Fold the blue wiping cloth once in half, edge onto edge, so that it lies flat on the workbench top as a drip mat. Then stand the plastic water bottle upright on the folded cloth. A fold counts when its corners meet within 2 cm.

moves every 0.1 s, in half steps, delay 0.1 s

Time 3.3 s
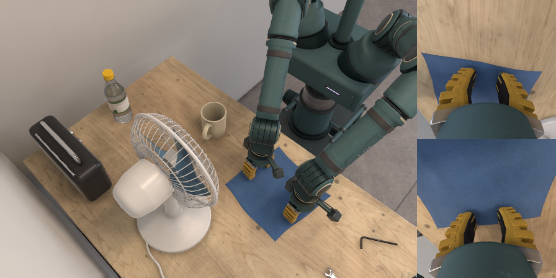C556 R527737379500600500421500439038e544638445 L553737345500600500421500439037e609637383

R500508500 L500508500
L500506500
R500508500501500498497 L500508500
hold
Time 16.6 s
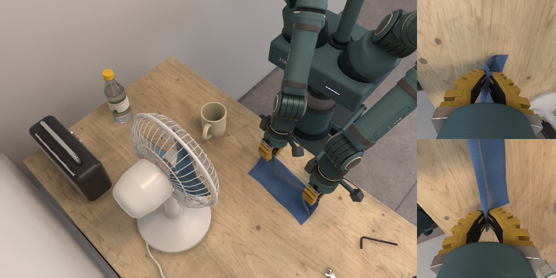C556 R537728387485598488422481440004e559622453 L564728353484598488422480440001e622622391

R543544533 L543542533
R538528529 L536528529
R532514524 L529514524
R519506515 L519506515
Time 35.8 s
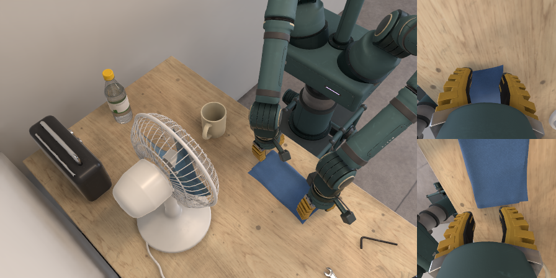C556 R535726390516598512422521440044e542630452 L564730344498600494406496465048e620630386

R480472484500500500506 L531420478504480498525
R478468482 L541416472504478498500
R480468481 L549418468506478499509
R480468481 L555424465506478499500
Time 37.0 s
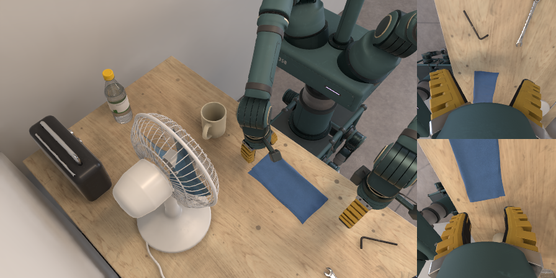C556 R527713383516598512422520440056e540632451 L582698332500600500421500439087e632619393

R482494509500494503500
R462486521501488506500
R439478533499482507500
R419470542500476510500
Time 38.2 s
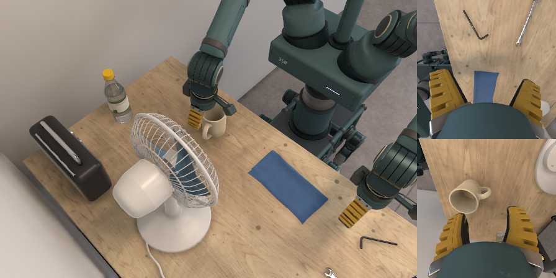C556 R485698405492599512453507412063e528621467 L582698332500600500421500439087e632619393

R410468547500472513500
R411468546500474513500
R410468547498474512500
R410468547498474512503
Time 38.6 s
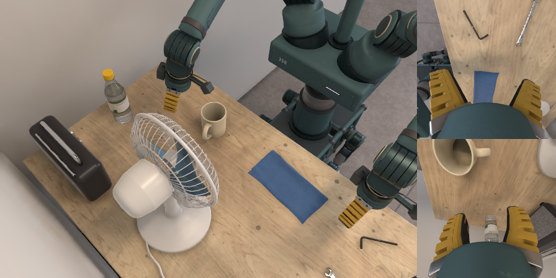C556 R467692415482598509471503404063e523618475 L582698332500600500421500439087e632619393

R408466549500472513500
R412468547500472513504
R411468546500470513500
R406470545499468514505
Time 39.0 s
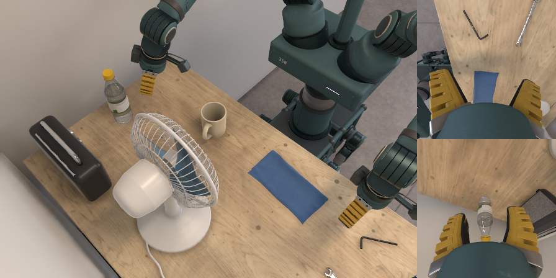C556 R448685425472596504490501400067e517617482 L582698332500600500421500439087e632619393

R406472539497470513500
R407474535498474512500
R428484521499482507500
R448492509501488506500
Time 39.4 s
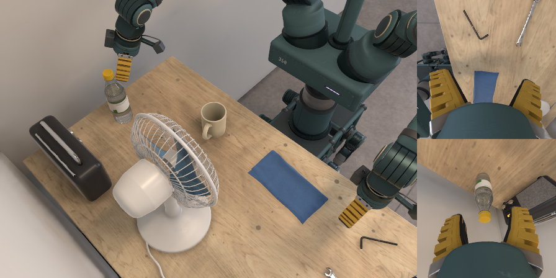C556 R429679433464593496510500401069e511619488 L582698332500600500421500439087e632619393

R475496503
hold
R500498500499500502500
hold
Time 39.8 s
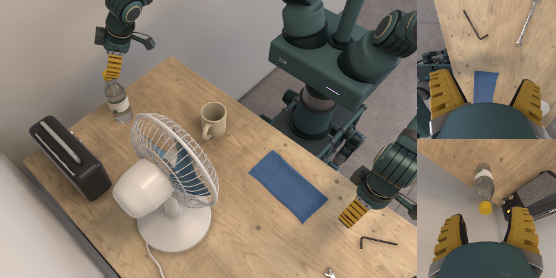C556 R424679433463593495514500401069e507623488 L582698332500600500421500439087e632619393

hold
R493512499500500500495
R487524500500500500485
R479540501
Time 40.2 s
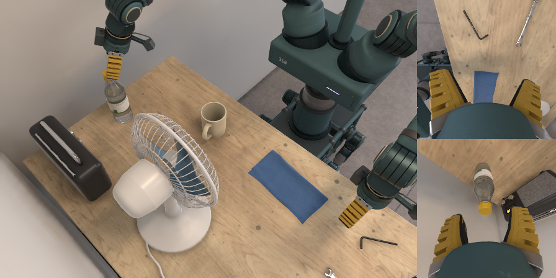C556 R423680433463593495514500401069e507623488 L582698332500600500421500439087e632619393

R474548500500500500481
R479544501
R484530500
R493512502
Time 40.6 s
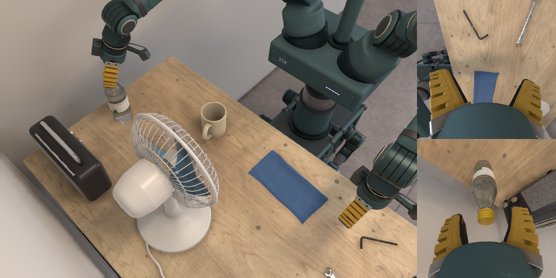C556 R419689433463593495514500401069e503628487 L582699332500600500421500439087e632619393

hold
R500500500
R500500500500500500460
R500500500500500500460
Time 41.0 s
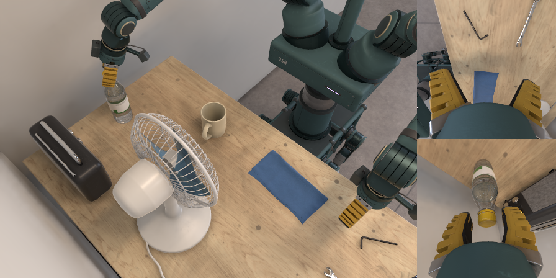C556 R418690434463593495514500401047e503629486 L582698332500600500421500439087e632619393

R500500500500500500462
hold
hold
hold
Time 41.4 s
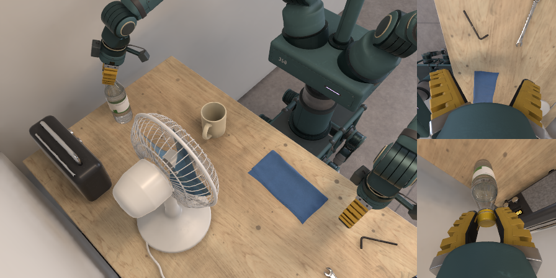C556 R418689434463593495514500401027e503629486 L582698332500600500421500439087e632619393

R500488500500498500500
R501470498500494500500
R511434493500488500500
R529408487500484500500
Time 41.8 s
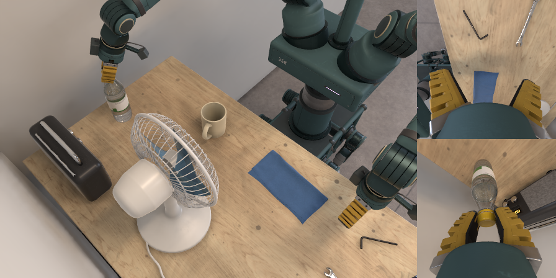C556 R418686433463593494517500401027e503629487 L582699332500600500421500439087e632619393

R549398478500482500500
R565414468500480500500e530458517
R577434460500480500500
R584446458498482499500
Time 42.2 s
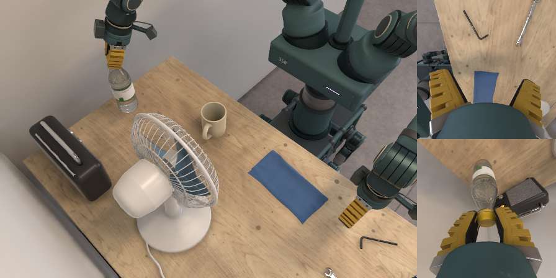C556 R429668428464593489530500405027e508621490 L582699332500600500421500439087e632619393

R594456455498480499500
R595464456500480500500
R595472454500480500500
R597476450501480498500
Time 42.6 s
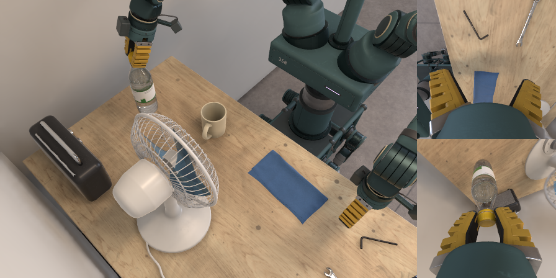C556 R448660419466593484543500410027e516613492 L582698332500600500421500439087e632619393

R596482452501482498500
R599486452500482500500
R599490452500482500500
R600492450500480500500
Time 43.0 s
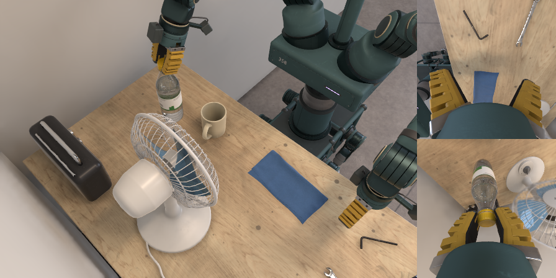C556 R465657410468593480553500415027e524608492 L582699332500600500421500439087e632619393

R599492452500480500500
R598494453500480500500
R599498452498480499500
R596500452498480499500
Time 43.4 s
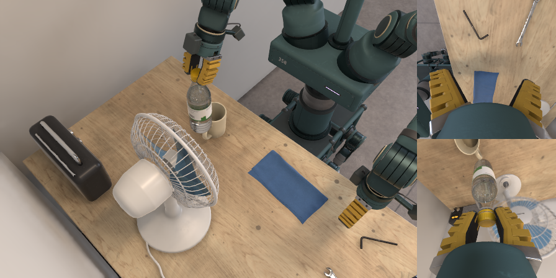C556 R486656400471593476565500424027e530605490 L582698332500600500421500439087e632619393

R599504452500480500500
R599504452500482500500
R598508453500482500500
R596512452500480500500
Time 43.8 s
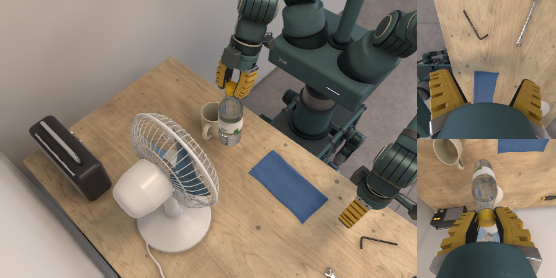C556 R509657388475593472576500435027e535604486 L582698332500600500421500439087e632619393

R596518452500480500500
R595524454500480500500
R595530454498480499500
R592538457498480499500
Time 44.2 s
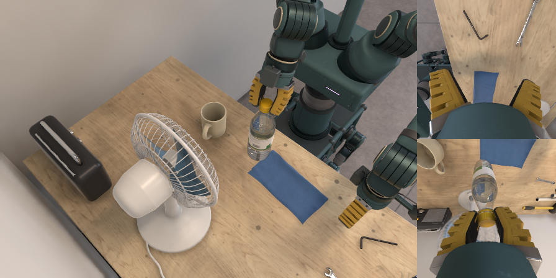C556 R529662378480593469584500446027e541606479 L582699332500600500421500439087e632619393

R583550459500484500500
R577562462500486500500
R560572471
R540576483500496500500
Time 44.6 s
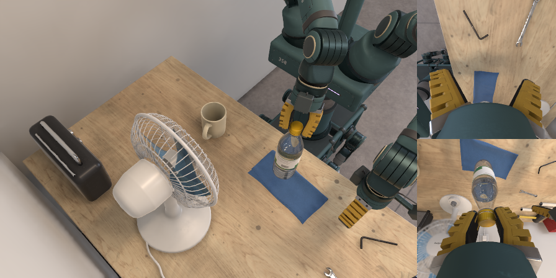C556 R545673370484593466590500456027e546610470 L582699332500600500421500439087e632619393

R519572492
R508558496
R503538500
R502520501
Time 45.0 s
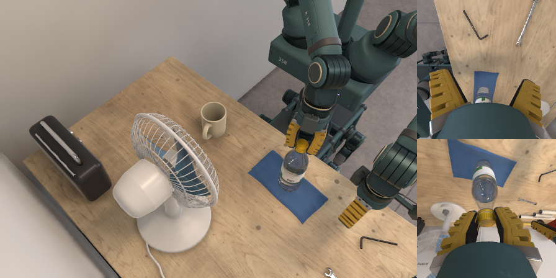C556 R549688368484593467590500457027e549614464 L582699332500600500421500439087e632619393

hold
hold
hold
R500504500500500500539
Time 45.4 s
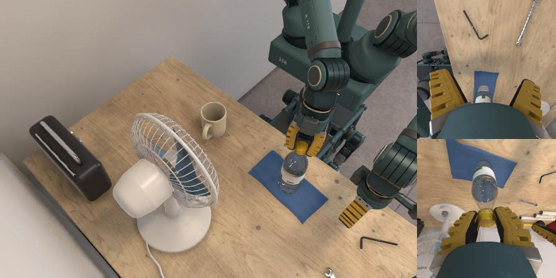C556 R550689368484593466590500457027e549614463 L582698332500600500421500439087e632619393

hold
hold
R498502499
hold
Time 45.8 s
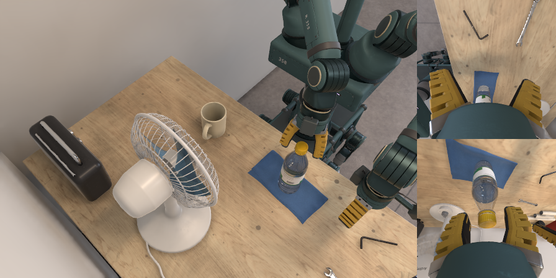C556 R550689368484593466590500457063e549614463 L582698332500600500421500439087e632619393

hold
R502498501500500500507
R503488505
R504474514501500498504
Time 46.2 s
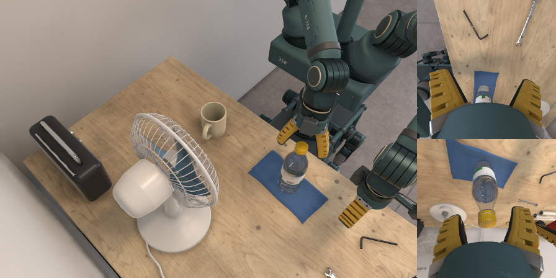C556 R550689368484593466590500457072e549614463 L582698332500600500421500439087e632619393

R506454536501502498500
R506444559504504498504e491460555
R499448574509514495500e487460560
R487468580516522490504
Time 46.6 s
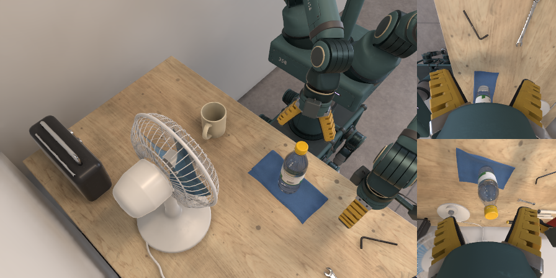C556 R551680377484593468589500455081e548609470 L582698332500600500421500439087e632619393

R475484581520528488500
R472490578522528489500
R477492566518522491500
R485496544512514495500
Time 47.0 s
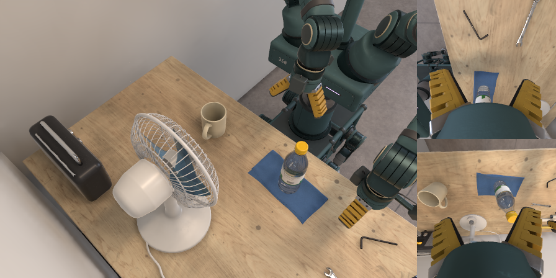C556 R546676393487598483579500439085e545603481 L582699332500600500421500439087e632619393

R489500522508508496500
hold
hold
hold
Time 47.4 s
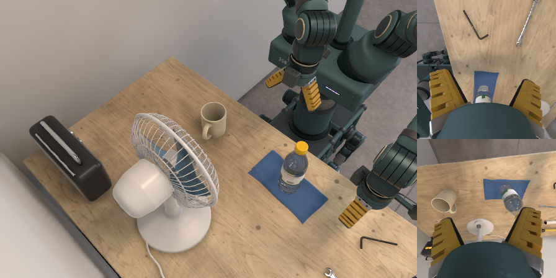C556 R544676397488599488576501436085e544602484 L582699332500600500421500439087e632619393

hold
hold
hold
hold
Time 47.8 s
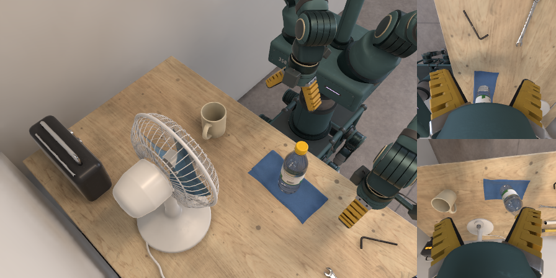C556 R545676397488599488576501436085e544602483 L582698332500600500421500439087e632619393

hold
hold
hold
hold
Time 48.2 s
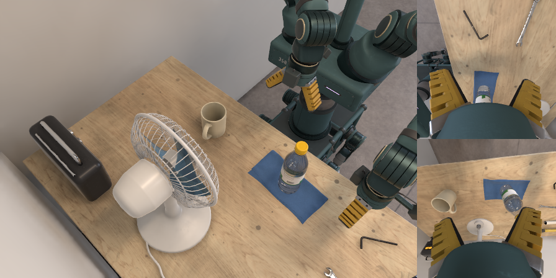C556 R545676397488599488576501436085e544602483 L582698332500600500421500439087e632619393

done
